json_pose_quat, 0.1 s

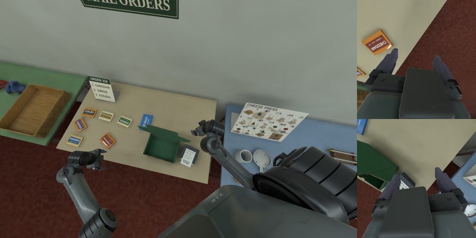R 323 -260 268, 34 -1 -94, 0 -100 1, 94. L 504 379 148, 0 0 -100, -94 35 0, 94. Base. Head -32 69. Camera 207 -30 994, 31 -19 -93, -53 -85 0
{"right": {"position": [0.323, -0.260, 0.268], "rotation": [0.005, 0.985, 0.001, 0.175], "gripper": 0.094}, "left": {"position": [0.504, 0.379, 0.148], "rotation": [0.002, 0.570, -0.822, -0.001], "gripper": 0.094}, "base": [0.000, 0.000, 0.000], "head": [-0.561, 1.200]}

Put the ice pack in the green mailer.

{"right": {"rotation": [0.006, 0.985, 0.001, 0.174]}, "left": {"position": [0.503, 0.379, 0.148], "rotation": [0.001, 0.570, -0.822, 0.000]}, "base": [0.023, 0.038, -0.125]}
